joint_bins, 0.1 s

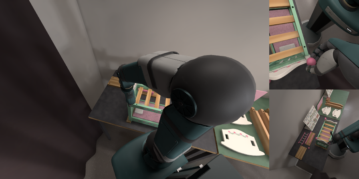R joints -2 -7 137 51 -168, 382 -11 341, 59 -11 -80, -79 14 -60, 27, tips 15 26 125, 21 70 126, 4 66 126. Torso joints 727. Base. Camera 9 139 895, 57 -29 -77, -45 -89 0

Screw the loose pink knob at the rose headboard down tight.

126 129 127 128 149 29 128 127 127 128 126 127 128 125 127 128 128 128 128
